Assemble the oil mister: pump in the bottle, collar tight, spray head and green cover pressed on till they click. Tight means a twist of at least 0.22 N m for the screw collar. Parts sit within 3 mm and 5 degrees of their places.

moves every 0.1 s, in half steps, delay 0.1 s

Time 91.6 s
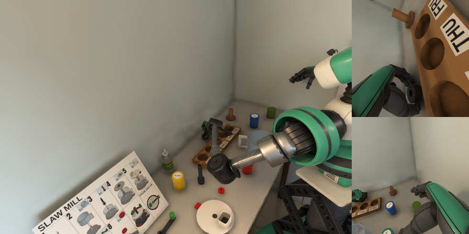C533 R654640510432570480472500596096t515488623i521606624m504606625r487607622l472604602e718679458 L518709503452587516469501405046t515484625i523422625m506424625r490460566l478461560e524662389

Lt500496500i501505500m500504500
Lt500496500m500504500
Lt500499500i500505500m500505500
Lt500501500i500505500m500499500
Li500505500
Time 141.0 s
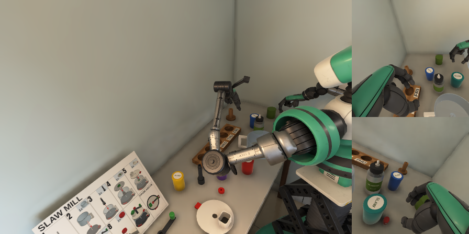C533 R640684506475597496433486573034t515522625i523571626m506571626r490540566l478538559e742663451 L559643475540591502495504400034t515477624i524429625m506429625r490460566l478461560e519653388

R477530478500502473500 L407476458494482488500
R479540482501502476500 L414476461496482489500
R484548488500502483500 L435482470496486492500
R492550491502500491500 L455490479496492495500
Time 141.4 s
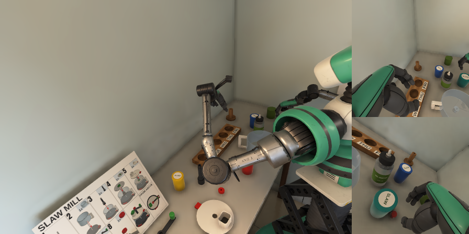C533 R635692501493600496433498574034t515522625i523571626m506571626r490540566l478538559e733667457 L540638467548588505508502400034t515477624i524429625m506429625r490460566l478461560e517649375

R498542496501500496500 L477494491
R501530498
R500514500 L500500500500500500500
R500504500
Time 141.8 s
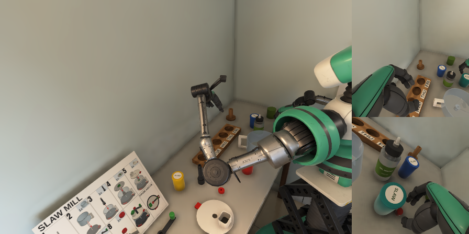C533 R635700501497600496433500574034t515522625i523571626m506571626r490540566l478538559e731670456 L536637465549587505510500401034t515477624i524429625m506429625r490460566l478461560e517648373

R500500500
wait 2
R498504499
R497508498
R497510498
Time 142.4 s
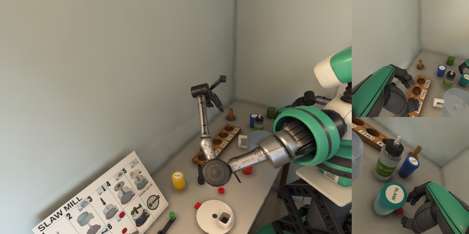C533 R635700501497600497433500574034t515522625i523571626m506571626r490540566l478538559e731670456 L536637465549587505510500401034t515477624i524429625m506429625r490460566l478461560e517648372

R498510496
R498510496
R495510496
R497510498
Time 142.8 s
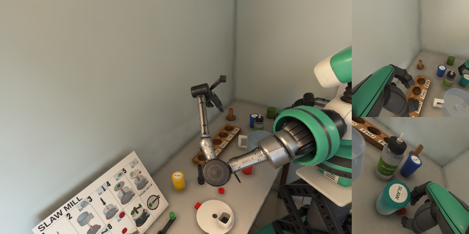C533 R634703500497600497433500574034t515522625i523571626m506571626r490540566l478538559e731671455 L536637465549587505510500401034t515477624i524429625m506429625r490460566l478461560e517648372

R498510499
R498510499
R498510499
R500512500
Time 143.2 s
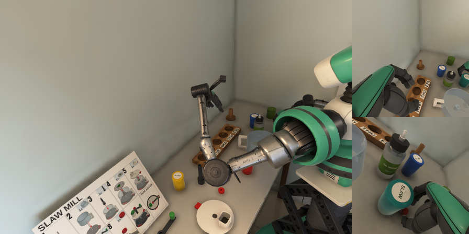C533 R634705500497600497433500574034t515522625i523571626m506571626r490540566l478538559e731672454 L536637465549587505510500401034t515477624i524429625m506429625r490460566l478461560e517648372

R500512500
R500510500
R500508500
R501508498
